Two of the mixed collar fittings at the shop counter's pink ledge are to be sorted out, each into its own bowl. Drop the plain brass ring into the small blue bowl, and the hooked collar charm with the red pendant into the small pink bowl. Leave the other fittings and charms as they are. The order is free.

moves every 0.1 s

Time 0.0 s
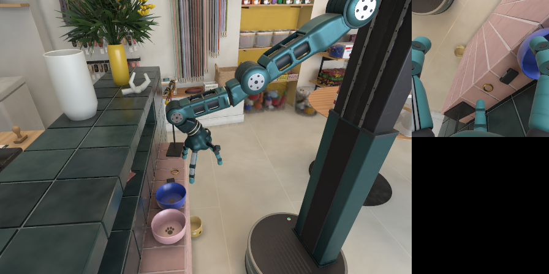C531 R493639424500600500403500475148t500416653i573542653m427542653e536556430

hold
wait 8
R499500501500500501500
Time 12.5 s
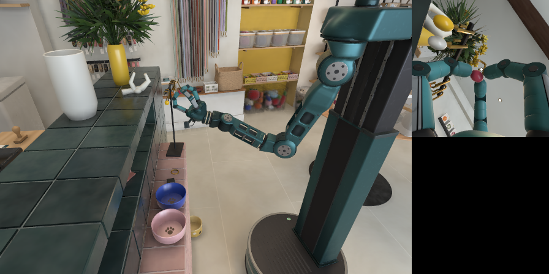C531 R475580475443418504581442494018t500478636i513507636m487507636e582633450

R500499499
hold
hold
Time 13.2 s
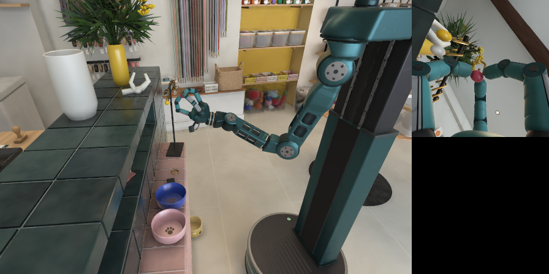C531 R477584468436424490577437490018t500478636i513507636m487507636e587634449

R507519463522492487500i496499498m505499497
R504520461523492486500i495499498m505499497
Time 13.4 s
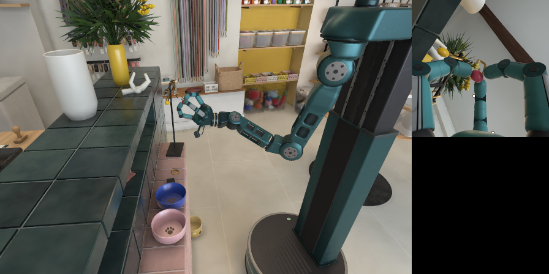C531 R478588460430433474571432484018t500478636i513507636m487507636e589635448

R500520460523492486500
R498519460523492487500i495499498m505499498
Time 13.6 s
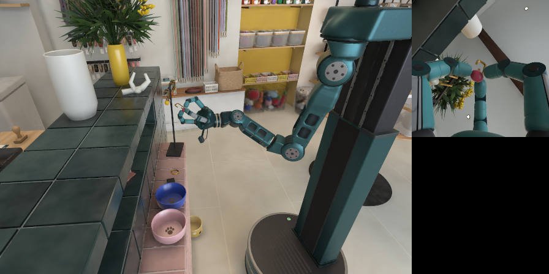C531 R479592453427443463567429478018t500478636i513507636m487507636e590635447

R496518460523492487500i495499498m505499498
R494518459523491487500i495499497m505499497
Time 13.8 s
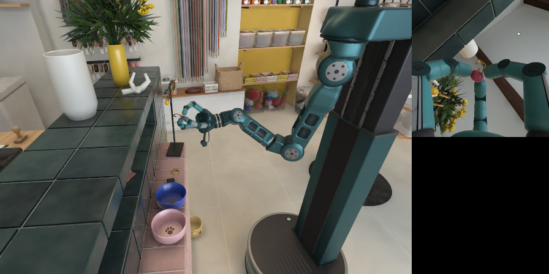C531 R478596444424457451561427469018t500478636i513507636m487507636e589635447

R493519459523491486500i495499497m505499497
R493520459523491486500i495499497m505499497
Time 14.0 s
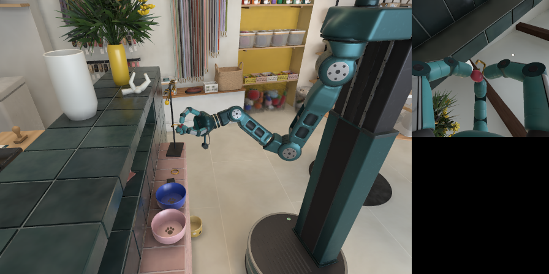C531 R476602433425479438555427459018t500478636i513507636m487507636e585634447

R494519458523491487500i495499498m505499498
R494518457523491487500i495499498m505499498
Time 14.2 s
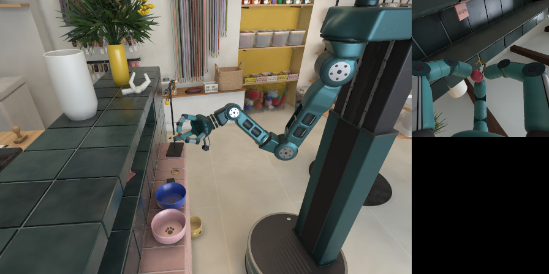C531 R475607424428497431551430450018t500478636i513507636m487507636e580632445

R494518457524492486500i495499497m505499497
R495519457524492486500i495499497m505499497
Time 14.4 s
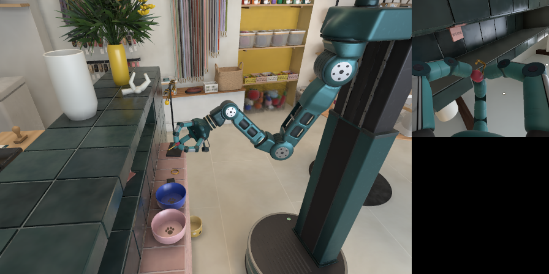C531 R474612414433517428547434441018t500478636i513507636m487507636e573630443

R495519457523492486500i495499497m505499497
R495518457523493487500i495499497m505499497
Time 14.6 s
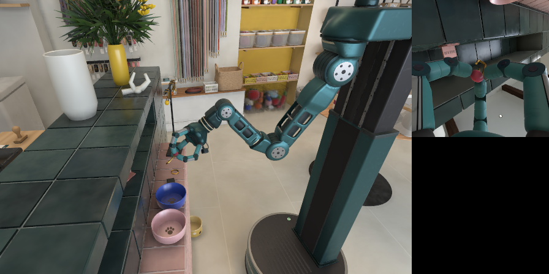C531 R473616405440536429544441433018t500478636i513507636m487507636e566627438

R496518457524493487500i495499497m505499497
R497518457524493486500i495499498m505499497
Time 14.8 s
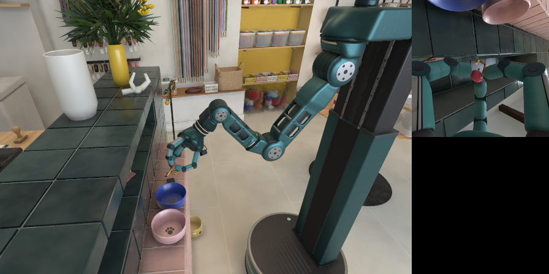C531 R472620398446549432543447427018t500478636i513507636m487507636e560622431

R497518457523493486500i495499498m505499497
R498518458523494486500i495499498m505499498
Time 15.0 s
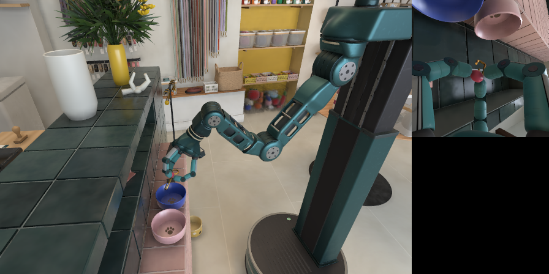C531 R472625387458569442542458420018t500478636i513507636m487507636e554617423

R499517460522494486500i495499497m505499497
R499516463521494487500i495499497m505499497
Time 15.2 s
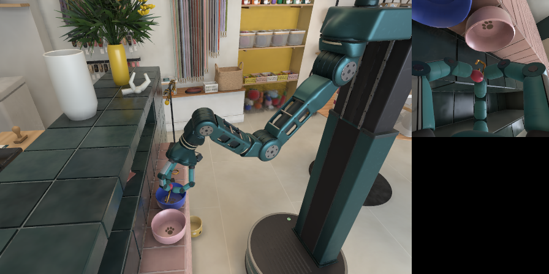C531 R472630379468582453541467415018t500478636i513507637m487507636e549609415

R499515470519495490500i495499497m505499497
R499513476516496493500i495499497m505499497
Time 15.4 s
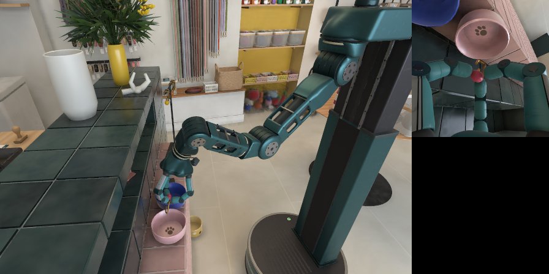C531 R472633372477590464543476413018t500478636i513507636m487507636e546601407

R499511482512497495500i495499498m505499498
R500509487509497496500i495499498m505499498
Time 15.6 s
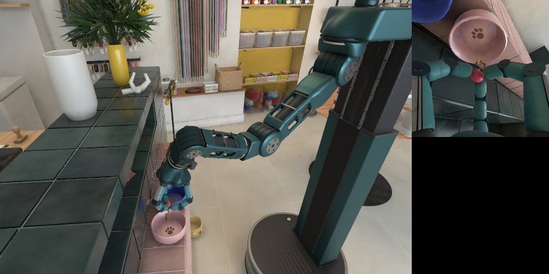C531 R471636368482594472544483412018t500478636i513507636m487507636e544595402

R500507492506498498500i495499498m505499498
R500505495504498499500i495499497m505499497
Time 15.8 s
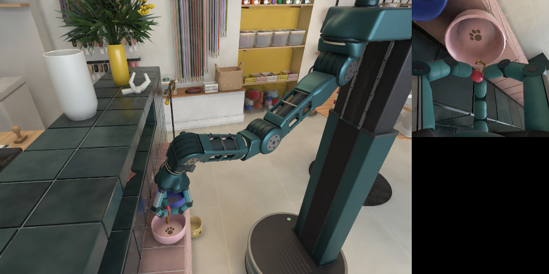C531 R472637366484596477545486412018t500478636i513507637m487507637e543591399

R500503498i495499497m505499497
Ri495499497m505499497
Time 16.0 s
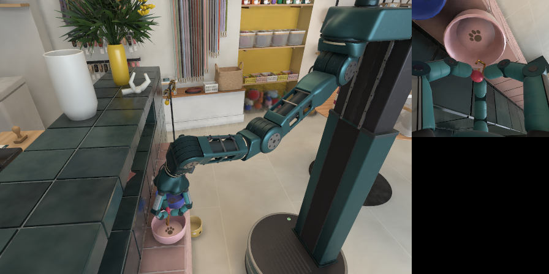C531 R471638366485596478546487412018t500478636i513507636m487507636e543590399

Ri495499497m505499497
Ri495499497m505499497
R500501500i495499497m505499497
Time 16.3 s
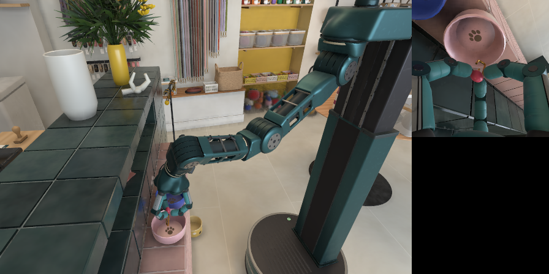C531 R472638366485596478546487412018t500478636i513507636m487507636e543590399

R500508502500499499500i495499498m505499498
R500516504500498499500i495499498m505499498
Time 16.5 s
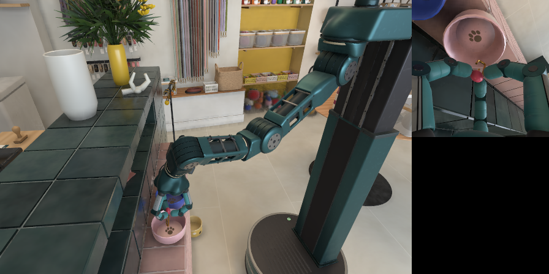C531 R472639366486597478547487413018t500478636i513507636m487507636e543590399

R499519505501498499500i495499498m505499498
R499519505501498499500i495499497m506499497
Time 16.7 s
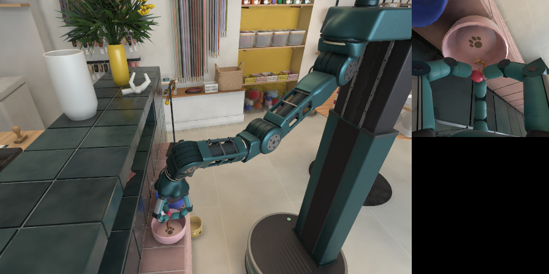C531 R472644367487597478548487413018t500478636i513507637m487507637e543591400

R500516504i495499497m506499497
R500512503i495499497m506499497
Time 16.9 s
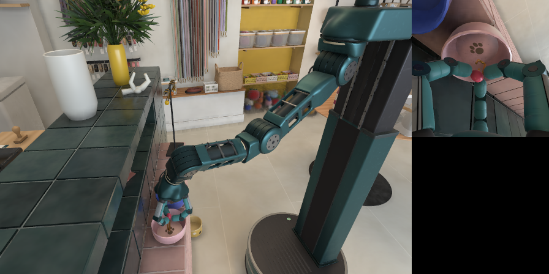C531 R471647368488597479549487414018t500478636i513507637m487507637e543592400

R500506502i495499497m505499497
R500502501i495499497m505499497
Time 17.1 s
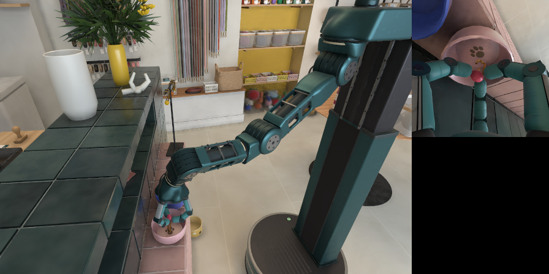C531 R471649368488597479549487414018t500478636i513507636m487507637e543592401

Ri495499497m505499497
Ri495500497m505500497
Rt500502499i496500498m504500498
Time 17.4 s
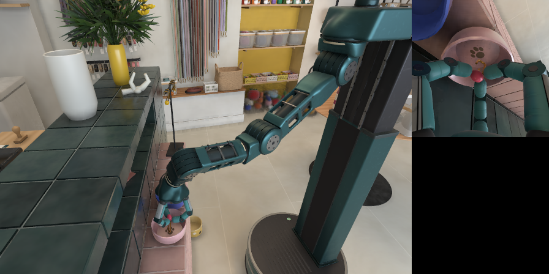C531 R471649368487597479549487414018t500478636i513507636m487507636e543593401

R500499500t500501500i499500500m501500500
Rt500499500i501500500m499500500
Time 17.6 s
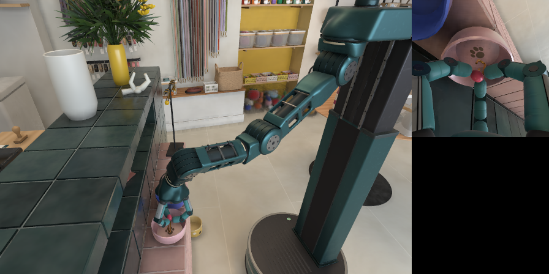C531 R471649368487597479549487414018t500478636i513508636m487507637e543593401

R500499500t500498500
Rt500498500i501501500m499501500
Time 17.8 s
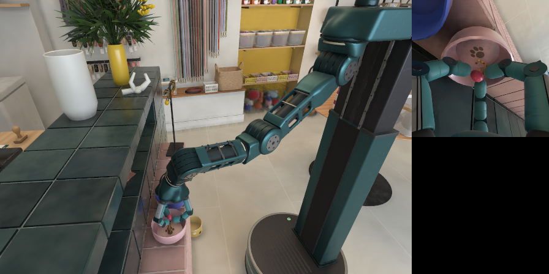C531 R471649368487597479549487414021t500476636i514508637m486508637e543593401

Rt500497500i502501500m498501500
Rt500495500i506504500m494504500
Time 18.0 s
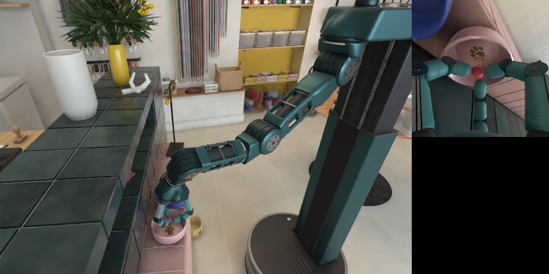C531 R471649368487597479549487414024t500474636i515509637m485509637e543593401

Rt500491502i512507500m488507500
Ri511506500m489506500
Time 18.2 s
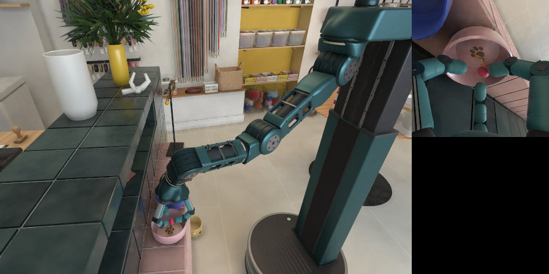C531 R471649368487597479549487414038t500469638i522513637m478513637e543593401

Rt500498500
hold
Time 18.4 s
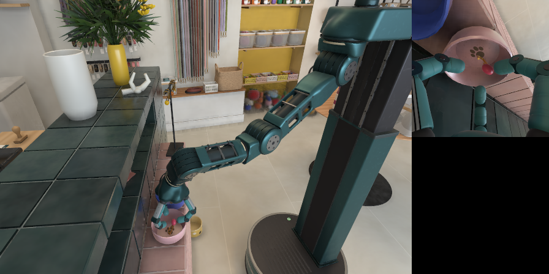C531 R471649368487597479549487414045t500467637i526515637m474515637e543593401

hold
hold
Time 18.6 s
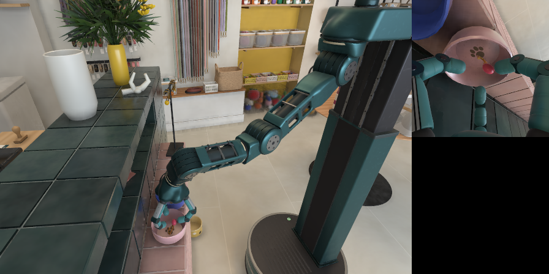C531 R471649368487597479549487414046t500468637i527515637m473515637e543593401

R499494507502501499500
R498489517504502499500
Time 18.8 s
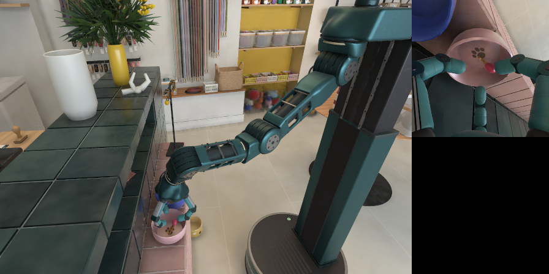C531 R471648369488597480548488413046t500468637i527516637m473515637e543592401

R496489529504504498500
R496495540504505497500
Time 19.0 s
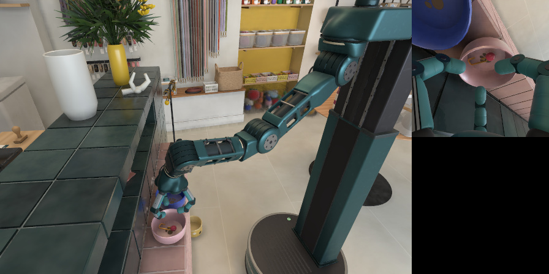C531 R470645377489598484545490411046t500468637i527516637m473515637e542593403

R494498548503505497500
R495501551503505497500
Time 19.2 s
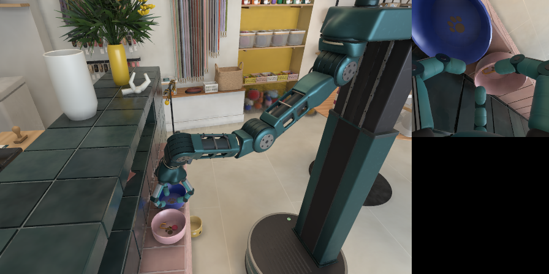C531 R469645388490599486541491409046t500468637i527516637m473515637e541595407

R495501551503505497500
R495501551504505497500
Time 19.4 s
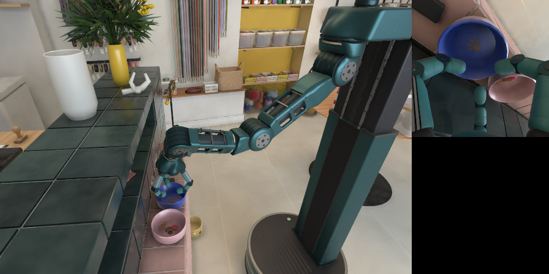C531 R469645396492599488539492408046t500468637i527516637m473515637e540598413

R496502551504505497500
R497505551503505497500
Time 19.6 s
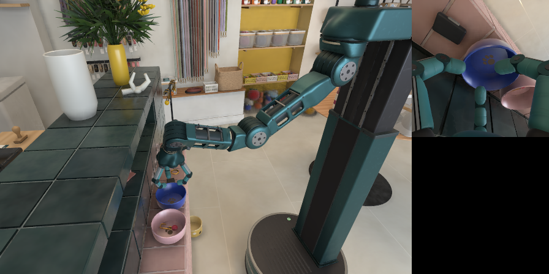C531 R468646410494599492534494406046t500468637i527516637m473515637e539599417

R498509551503505497500
R498511549504504498500
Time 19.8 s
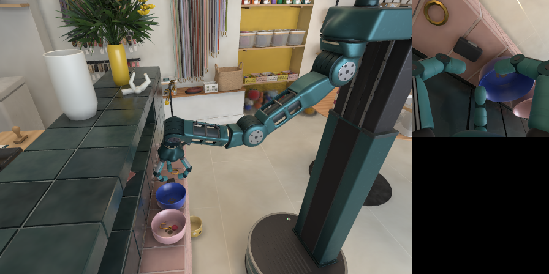C531 R467648421496600494531495405046t500468637i527516637m473515637e539600423

R499514546504504499500
R499515542504503499500
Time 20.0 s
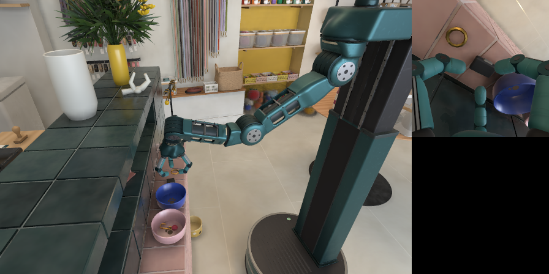C531 R467651431497600497528498404046t500468637i527516637m473515637e539601427

R498515533503503499500
R498513524502504498500
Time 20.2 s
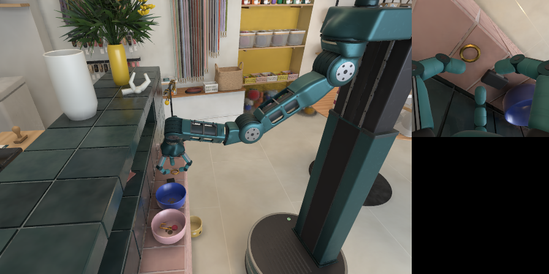C531 R467654438498600498526499403046t500468637i527516637m473515637e538602430

R498509514502504498500
R499506507501503498500
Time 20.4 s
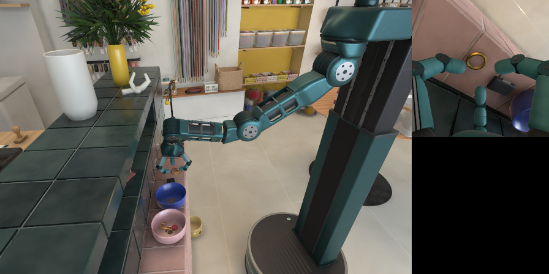C531 R467656440499600500523500403046t500468637i527516637m473515637e537600432

R500503502501502499500
hold
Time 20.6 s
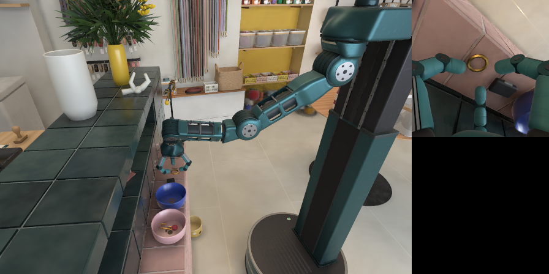C531 R467657441500600500522500402046t500468637i527516637m473515637e536599432

hold
hold
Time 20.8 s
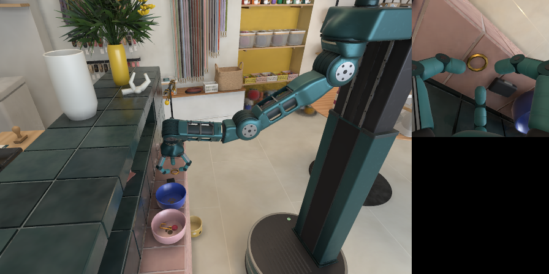C531 R467656441500600500522500402046t500468637i527516637m473515637e536599432

R500506502
R500511505
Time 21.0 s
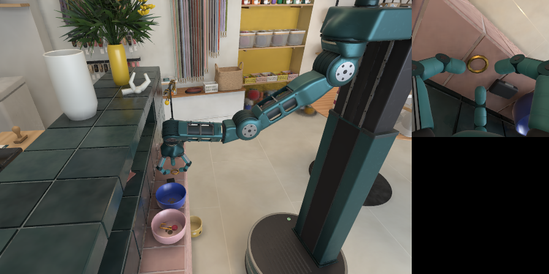C531 R467658441500600500522500402046t500468637i527516637m473515637e536599432

R501512505499500500500
R501510503
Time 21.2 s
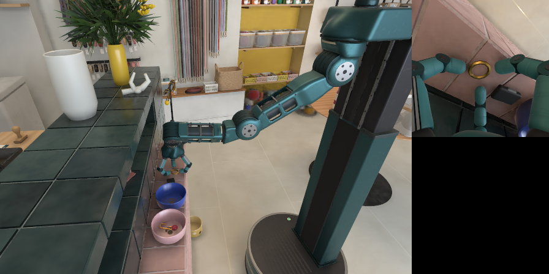C531 R467661442500600499522499402046t500468637i527516637m473515637e536599433

R500508501
R499506500t500502500i497498500m503498500
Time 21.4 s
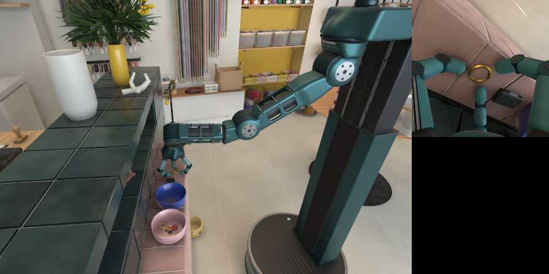C531 R467662442500600499522499402046t500468637i527515637m473515637e536599433

R500504500t500507500i492496500m508496500
R500503500t500510500i490494500m510494500
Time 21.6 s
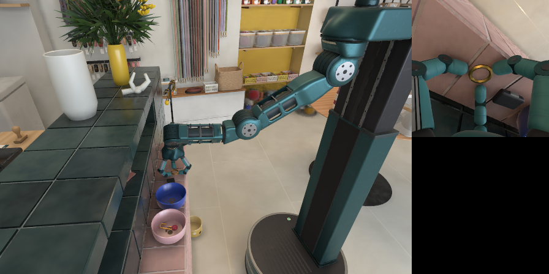C531 R467663443500600500522500402035t500473636i522513637m478513637e536599433

Rt500501500i499499499m501499499
Rt500502499i497498498m503498498
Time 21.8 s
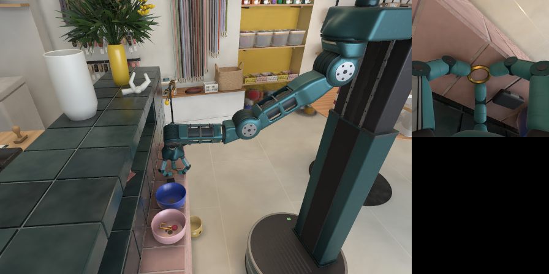C531 R467663443500600500522500402030t500475637i520512637m480512637e536599433

Rt500502498i497498497m503498497
Rt500503499
hold
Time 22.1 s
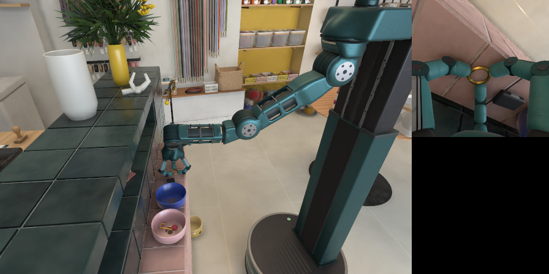C531 R467663443500600500522500402030t500476635i520511635m480511635e536599433

hold
hold
R500499500
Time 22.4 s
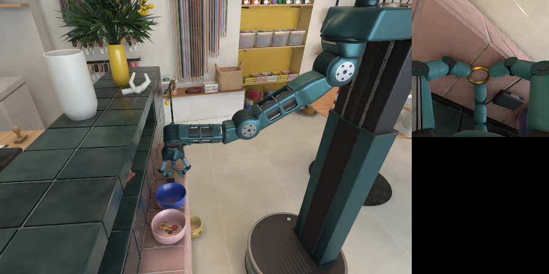C531 R467663443500600500522500402030t500476635i519511635m480511635e536599433

R501496500
R501493499
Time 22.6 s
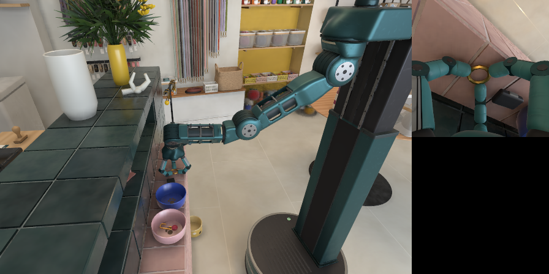C531 R467662443500600499522499402029t500476636i519511635m480511635e536600433

R501489497t500503499i496498499m504498498
R501486493501500499500t500504498m505497497
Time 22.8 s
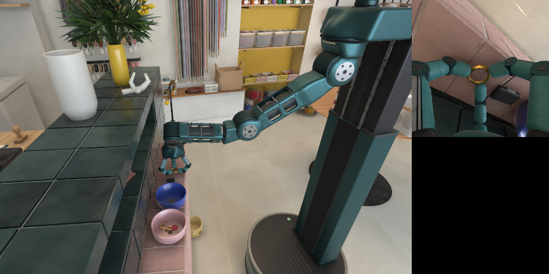C531 R467659442500600500522500402029t500476636i519511635m481511635e537600433

R500484482501499499500i495497498
R499483470501498499500i495497497m506497497
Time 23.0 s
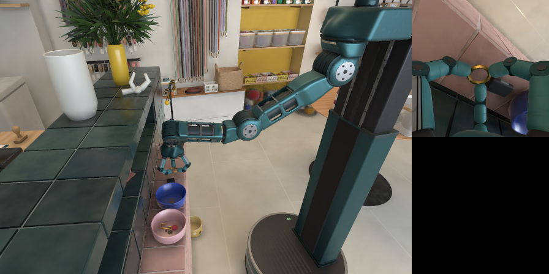C531 R467656437501600500523500403029t500476636i519511636m481511635e536599431

R499481459501498499500
R500480452500498499500
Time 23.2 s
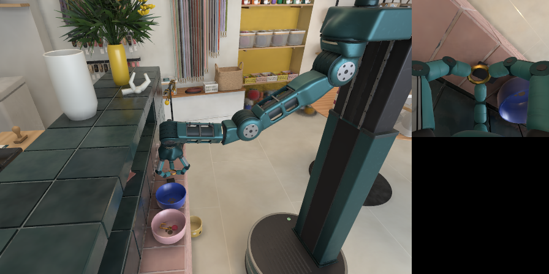C531 R467653430501600501524501403029t500476636i519511636m481511635e535596426

R501484449500497499500
R502490450500497500500
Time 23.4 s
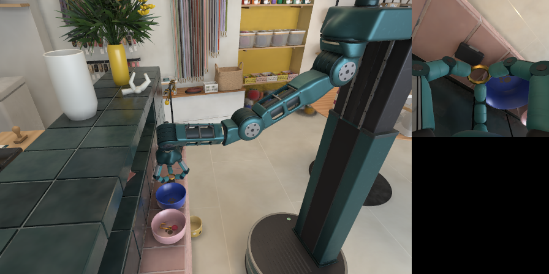C531 R467649419502600501526501403029t500476636i519511636m481511635e534592420

R503497456500497501500
R503503464500497501500
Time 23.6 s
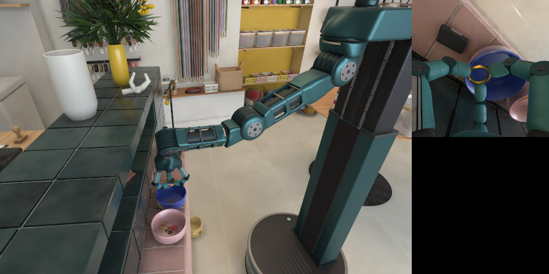C531 R468649408501600502529501404029t500476636i519511636m481511635e534588414

R502507474
R501507483498499500500
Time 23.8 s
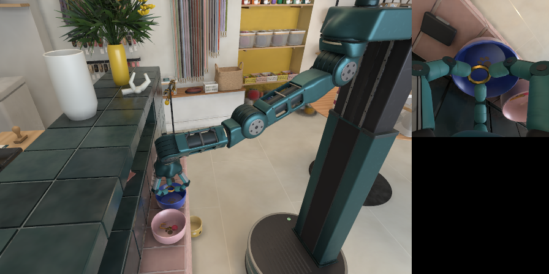C531 R468650403501600502530501404029t500476636i519511636m481511635e533584411

R500505492
hold
